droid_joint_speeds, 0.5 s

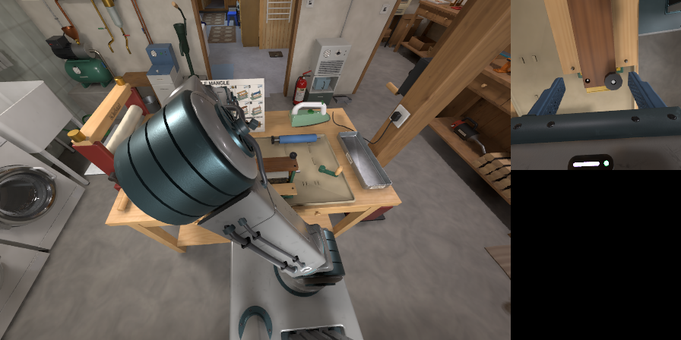R joints -88 29 -73 114 26 62 -85, 425 192 253, 0 -9 -100, -100 5 0, 86. Torso joints 600. Base. Camera -4 145 741, 59 -4 -81, -7 -100 0

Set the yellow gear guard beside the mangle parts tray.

[0.07, 0.07, 0.30, 0.05, 0.26, -0.21, -0.08, 0.21, -0.001, 0.000, 0.000, 0.000]
